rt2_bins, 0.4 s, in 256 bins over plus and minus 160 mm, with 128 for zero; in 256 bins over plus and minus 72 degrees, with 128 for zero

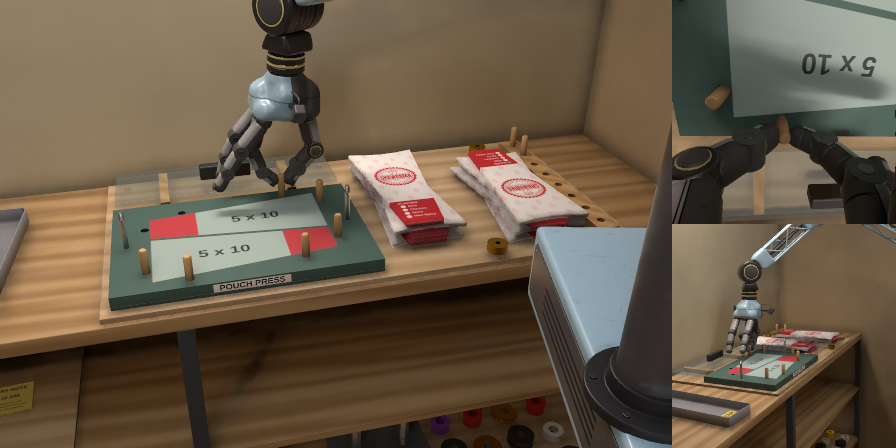R 650 542 73, -3 9 -100, -29 95 9, 5, tips 0 -15 175, 30 105 172, 0 13 177, -30 95 176. Camera -432 396 582, 87 4 -49, 4 -100 -1

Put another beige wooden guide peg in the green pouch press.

0 128 128 122 128 128 128 255 128 128 128 128 127 129 128 128 128 128 128 128
